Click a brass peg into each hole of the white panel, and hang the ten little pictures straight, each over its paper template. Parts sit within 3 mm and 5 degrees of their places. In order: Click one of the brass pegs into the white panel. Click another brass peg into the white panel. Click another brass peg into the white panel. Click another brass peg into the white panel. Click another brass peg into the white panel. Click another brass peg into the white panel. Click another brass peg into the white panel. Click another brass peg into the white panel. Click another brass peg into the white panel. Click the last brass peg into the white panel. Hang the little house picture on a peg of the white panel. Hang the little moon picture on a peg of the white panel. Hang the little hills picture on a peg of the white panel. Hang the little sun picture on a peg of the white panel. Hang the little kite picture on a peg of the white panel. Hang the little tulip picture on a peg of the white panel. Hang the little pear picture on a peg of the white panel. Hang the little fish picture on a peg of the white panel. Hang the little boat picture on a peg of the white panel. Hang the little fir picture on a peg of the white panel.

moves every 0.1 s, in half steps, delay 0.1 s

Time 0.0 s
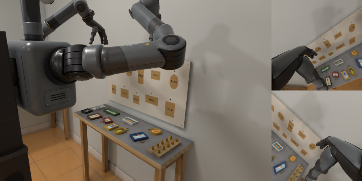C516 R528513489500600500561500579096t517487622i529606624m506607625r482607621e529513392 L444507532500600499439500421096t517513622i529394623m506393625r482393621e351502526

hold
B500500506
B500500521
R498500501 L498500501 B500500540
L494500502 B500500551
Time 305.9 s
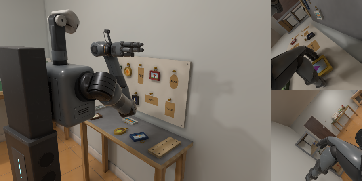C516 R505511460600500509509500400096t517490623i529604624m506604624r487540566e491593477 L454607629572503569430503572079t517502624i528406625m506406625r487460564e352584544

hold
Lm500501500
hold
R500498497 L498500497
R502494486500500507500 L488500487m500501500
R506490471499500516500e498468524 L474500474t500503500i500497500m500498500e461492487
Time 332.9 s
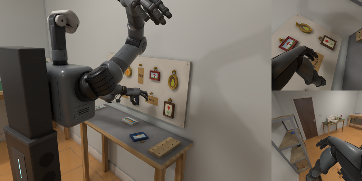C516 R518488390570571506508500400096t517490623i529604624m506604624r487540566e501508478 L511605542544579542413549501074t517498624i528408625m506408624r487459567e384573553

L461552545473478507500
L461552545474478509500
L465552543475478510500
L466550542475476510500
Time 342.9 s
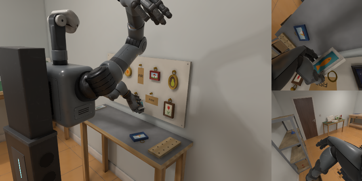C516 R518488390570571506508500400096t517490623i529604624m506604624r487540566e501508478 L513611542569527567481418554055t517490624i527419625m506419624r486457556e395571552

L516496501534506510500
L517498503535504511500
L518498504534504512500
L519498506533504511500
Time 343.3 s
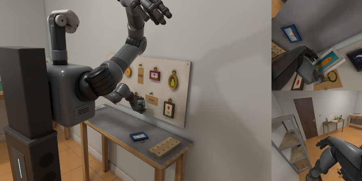C516 R518488390570571506508500400096t517490623i529604624m506604624r487540566e501508478 L516610542571514569490405531054t517490624i527419625m506419624r486457556e403569550

L519498509531502509500
L518498511523502508500
L518498511516502505500t501475497
L510500507
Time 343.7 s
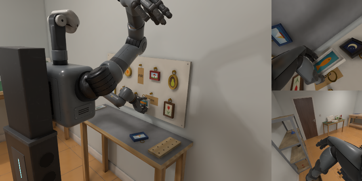C516 R519488390570571506508500400096t517490623i529604624m506604624r487540566e501508478 L521609544572502569498400505054t517490624i527419625m506419624r486457556e411566547

hold
hold
hold
hold
L509492496501500502500
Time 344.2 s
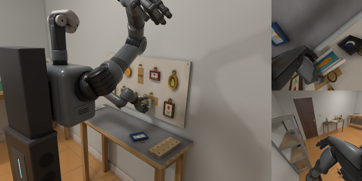C516 R518488390570571506508500400096t517490623i529604624m506604624r487540566e501508478 L523609545572501569499400502055t517490624i527420625m506419624r486457556e412566547

L519486489500498503500
L527478483
L531476482500498503500
L530480493500498503500
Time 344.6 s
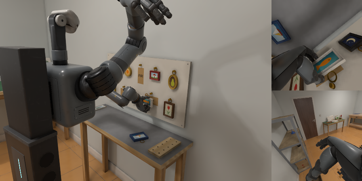C516 R519488390570571506508500400096t517490623i529604624m506604624r487540566e501508478 L526607543572502570501400502054t516490624i527420625m506419624r486457556e416565545

L524488502
L518496511
L516500515
L511504512
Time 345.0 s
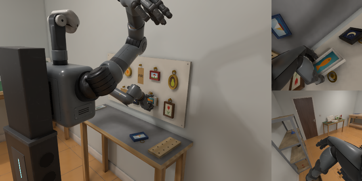C516 R519488390570571506508500400096t517490623i529604624m506604624r487540566e501508478 L532604543571503570502400502054t516490624i527420625m506419624r486457556e421563542

L508508507
L509508509
L510506510t502481498i500509499m500509498
L506504508t501494500i500503500m500503500
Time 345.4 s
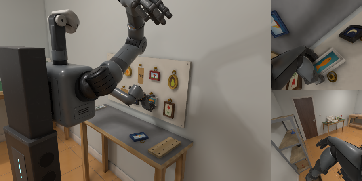C516 R519488390570571506508500400096t517490623i529604624m506604624r487540566e501508478 L534605545571503570502400502054t516490624i527420625m506419624r486457556e422564541

Lt500501500i500499500m500499500
L504502505498500501500t500501500i500499500m500499500
Lt500501500i500498500m500498500
Lt500502500i500498500m500498500
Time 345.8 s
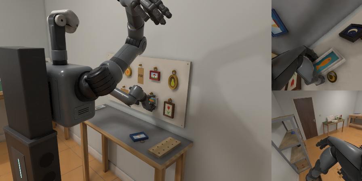C516 R518488390570571506508500400096t517490623i529604624m506604624r487540566e501508478 L535606546571503570501400502058t517493624i527418625m506418624r486457556e423564540

Lt500505500i501494500m500494500r500501502
Lt500511500i501488500m500489500r500502506
Lt500512500i501491500r500503506
Lt500511499r500502507
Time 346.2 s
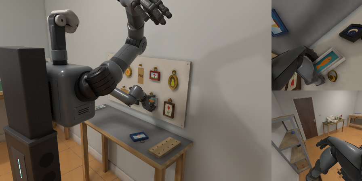C516 R518488390570571506508500400096t517490623i529604624m506604624r487540566e501508478 L535606546571503570501400502069t517496624i527411625m506411625r487458558e422564540

Lr500501505
hold
Lt501501500r500500502
Lt501499500
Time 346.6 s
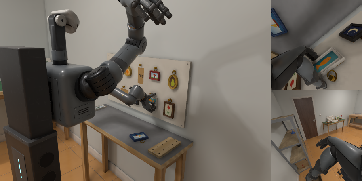C516 R518488390570571506508500400096t517490623i529604624m506604624r487540566e501508478 L535606546571503570502400502083t516505623i528406625m506406624r487460565e423564540

hold
L497500500t501498500
L486500488t500497501
L473502473497500500500t500500501i500496500m500496500
L465502462491500501500t500502500i501495500m500495500
L462502458482498503500
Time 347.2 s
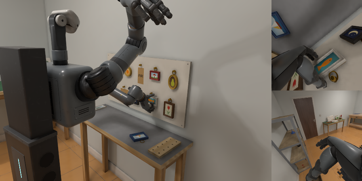C516 R519488390570571506508500400096t517490623i529604624m506604624r487540566e502508478 L532606543571503570501400503082t517504624i528405625m506405624r487460567e421564542

L470502462472496503500i500498500m500498500
L479506468466496505500t500501500
L486508473465496506500
L487508475464494504500
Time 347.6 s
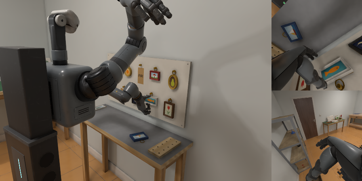C516 R518488390570571506508500400096t517490623i529604624m506604624r487540566e501508478 L525607535570519569504403522089t517506623i528400625m506401624r487460567e417566544

L488508474464492504500
L490510473465492506500
L491512474466492505500
L492516476466490505500
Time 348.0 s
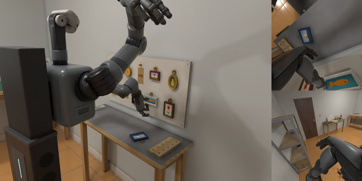C516 R518488390570571506508500400096t517490623i529604624m506604624r487540566e501508478 L522610529565540565506412548089t517506623i528400625m506401624r487460567e415568544

L494518475465488506500
L496518474466488508500
L497518475466486508500
L496520478466484508500
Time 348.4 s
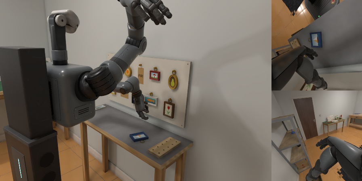C516 R518488390570571506508500400096t517490623i529604624m506604624r487540566e501508478 L521614523558559557505428569089t517506623i528400625m506401624r487460567e415572543

L498522477469486508500
L499522478470484510500
L500524480470482510500
L500524480470482510500
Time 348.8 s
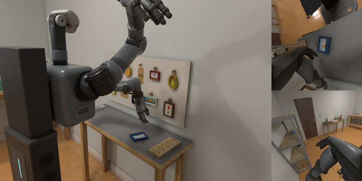C516 R518488390570571506508500400096t517490623i529604624m506604624r487540566e501508478 L520619518549573548501445584089t517506623i528400625m506401624r487460567e416576541

L501526482471482511500
L501528482471482511500
L504526485472480513500
L502528486472478513500
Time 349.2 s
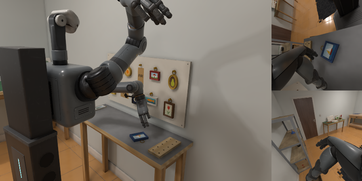C516 R518488390570571506508500400096t517490623i529604624m506604624r487540566e501508478 L520625514536586535492465593089t517506623i528400625m506401624r487460567e417580537

L502528486473478514500
L503528488476480515500
L505528489476478515500
L504530492476478515500
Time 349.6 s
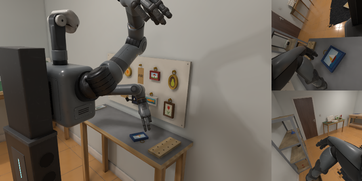C516 R518488390570571506508500400096t517490623i529604624m506604624r487540566e501508478 L520631510521595521480483596089t517506623i528400625m506401624r487460567e420583533

L502532493477478516500
L504532495480480517500
L502534496485484513500
L500532497491490509500
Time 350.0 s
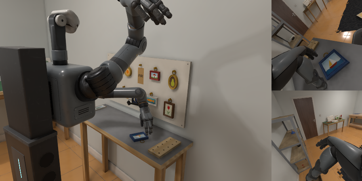C516 R518488390570571506508500400096t517490623i529604624m506604624r487540566e501508478 L520639508505600504463498593089t517506623i528400625m506401624r487460567e424585528

L500520500495494504500
hold
L500500500
hold
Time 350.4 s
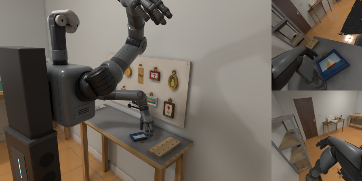C516 R519488390570571506508500400096t517490623i529604624m506604624r487540566e501508478 L520644507500600500458501591089t517506623i528400625m506401624r487460567e425586526

hold
L496502498501502502500
L492504499501504502500
L493508500
L498510501
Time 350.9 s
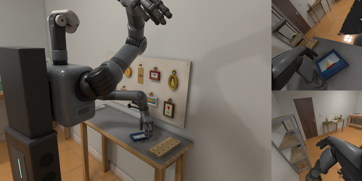C516 R519488390570571506508500400096t517490623i529604624m506604624r487540566e501508478 L520644507500600500459500591089t517506623i528400625m506401624r487460567e425586526

L500512500
L500510500
L500512500
L500510500
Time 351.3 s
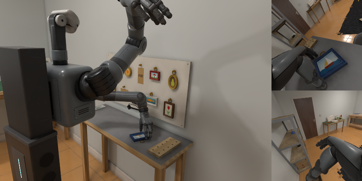C516 R519488390570571506508500400096t517490623i529604624m506604624r487540566e501508478 L519647507500600500460500592089t517506623i528400625m506401624r487460567e425587525

L499510498
hold
hold
Lt500498500i500501500m500501500
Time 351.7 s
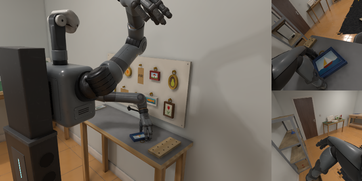C516 R518488390570571506508500400096t517490623i529604624m506604624r487540566e501508478 L519649507500600500460500592089t517506623i528400625m506401624r487460567e425587524

Lt500494500i500505500m500505500
hold
Lt500495500i500505500m500505500
Lt500494500i500505500m500505500
Lt500494500i500505500m500505500
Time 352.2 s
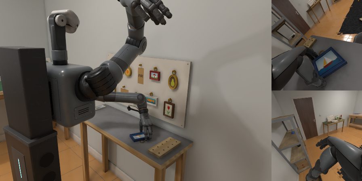C516 R519488390570571506508500400096t517490623i529604624m506604624r487540566e501508478 L519649507500600500460500592077t517500623i528407625m506406624r487460567e425587524

Lt500494500i500505500m500505500
Lt500498500i500501500m500501500
Lt500488500i500505500m500505500r500500499
Lt501478500i499509501m500509500r500500497
Lt501474498i499512500m500512499
L500486500r500500497
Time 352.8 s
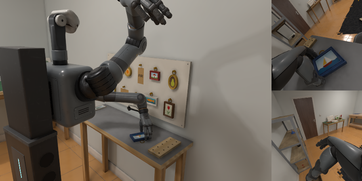C516 R519488390570571506508500400096t517490623i529604624m506604624r487540566e501508478 L519649507500600500460500592070t517495624i528409625m506409624r487460565e425587524

L500468500t502475498i499514500m500514499r500500497
L500454503503498498500r500500497
L496450505504494495500r500500497e476494532
L488454511506486491500e459502539
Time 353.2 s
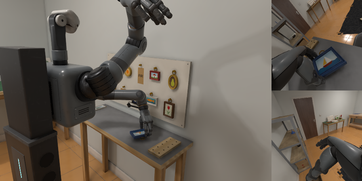C516 R519488390570571506508500400096t517490623i529604624m506604624r487540566e501508478 L519641508501600502459499591070t516495624i528410625m506409624r487460561e424586527

L483462517512478486500r500499497
L478472521514474482500
L476476522511472482500
L476476525510472480500r500499499
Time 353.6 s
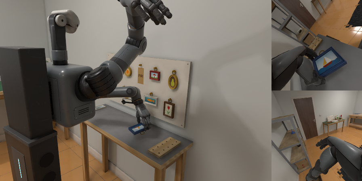C516 R519488390570571506508500400096t517490623i529604624m506604624r487540566e501508478 L516634512511599511444497583070t517495624i528410625m506409624r487459558e412589535

L474478529512472479500
L471478531511472477500
L469478535511474477500
L467478539508474477500
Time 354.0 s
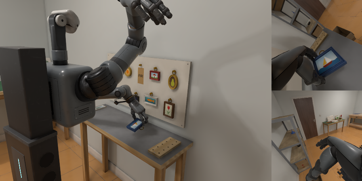C516 R519488390570571506508500400096t517490623i529604624m506604624r487540566e501508478 L510628519524594522427502569070t517495624i528410625m506409624r487458557e397594539

L466480542508474477500
L465480543508474474500
L465480543508474474500
L463480547506476474500
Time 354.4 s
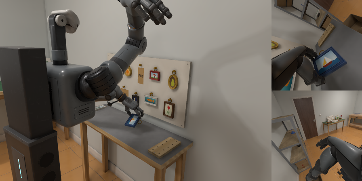C516 R519488390570571506508500400096t517490623i529604624m506604624r487540566e501508478 L503623529536587533416514553070t517495624i528410625m506409624r487458557e381600537

L464482549506476474500
L463482552506476474500
L462482553504478472500e444534447
L463482554503480470500
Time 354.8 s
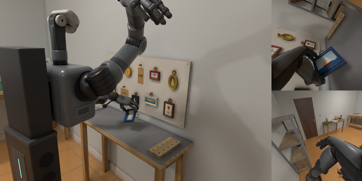C516 R519488390570571506508500400096t517490623i529604624m506604624r487540566e501508478 L495618541546578543413530538070t517495624i528410625m506409624r487458557e367606530

L464484553502480469500
L464484553502480469500
L464486553502480469500
L466486555502480469500t503474498r500499499
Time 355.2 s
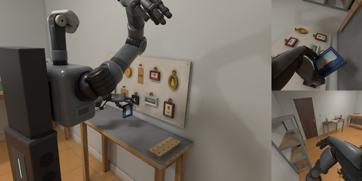C516 R518488390570571506508500400096t517490623i529604624m506604624r487540566e501508478 L487614553555565552417550525070t517495624i528410625m506409624r487458557e357613517

L466488555501482467500
L468486555500484466500
L470488554498484467500
L472488553498486467500
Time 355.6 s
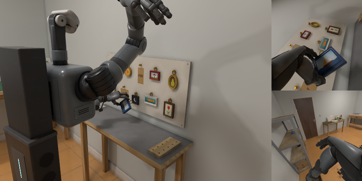C516 R518488390570571506508500400096t517490623i529604624m506604624r487540566e501508478 L480611566563550559430570515069t517495624i528410625m506409625r486457556e355618503

L473490552500486466500
L475492550498486464500
L477492549497488465500
L480492547497490465500
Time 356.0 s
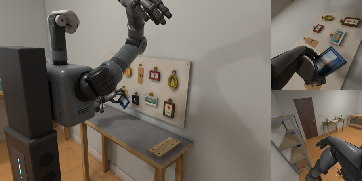C516 R518488390570571506508500400096t517490623i529604624m506604624r487540566e501508478 L474608578568534565450586507069t517495624i528410625m506409625r486457556e360622494

L484492546497492465500
L487494544496492464500
L491494541496494464500
L494494539497494465500
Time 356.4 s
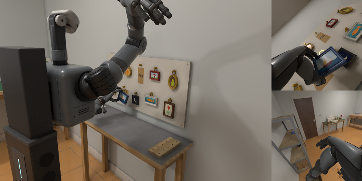C516 R518488390570571506508500400096t517490623i529604624m506604624r487540566e501508478 L471606588571517568475597502069t517495624i528410625m506409625r486457556e368623493

L498494538497496465500
L505498534497498472500
L511498532497498480500
L508498521499498488500
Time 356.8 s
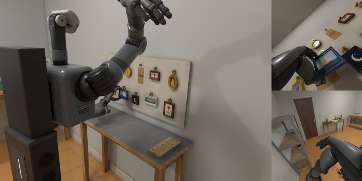C516 R519488390570571506508500400096t517490623i529604624m506604624r487540566e501508478 L471605595572503569496600499069t517495624i528410625m506409625r486457556e376623497

L503498508
hold
L500500500
hold
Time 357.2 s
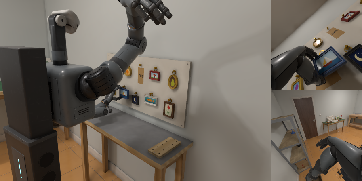C516 R518488390570571506508500400096t517490623i529604624m506604624r487540566e501508478 L472605598571500570502600499069t517495624i528410625m506409625r486457556e379622500

hold
L495502506
L486504518499500498500
L478506531
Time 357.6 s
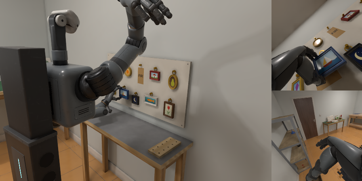C516 R519488390570571506508500400096t517490623i529604624m506604624r487540566e501508478 L471605599571500570501600499069t517495624i528410625m506409625r486457556e379622500

L474508539500502497500
L480510537
L494506529
L506502522
